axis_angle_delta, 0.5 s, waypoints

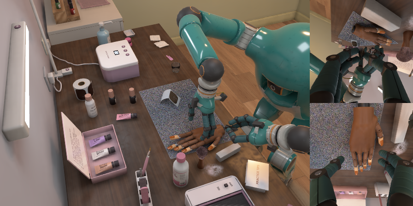R 583 -50 74, 14 -4 -99, 26 97 -1, 82, tips 0 -51 145, 12 49 146, -12 49 146. L 531 53 111, 3 -87 -48, 96 15 -22, 8, tips 0 14 145, 12 -13 147, -12 -10 146. Camera 1111 417 818, -44 -60 -67, -77 63 -5

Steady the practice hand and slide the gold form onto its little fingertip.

right position: 0.0 0.0 -0.7; rotation: 0.02 0.01 -1.00 0.4; gripper: 8.3; thumb: 0.0 0.0 0.0; index: 0.0 0.0 0.0; middle: 0.0 0.0 0.0
left gripper: 0.0; thumb: 0.0 -0.3 -0.1; index: 0.0 0.5 -0.2; middle: 0.0 0.2 0.0
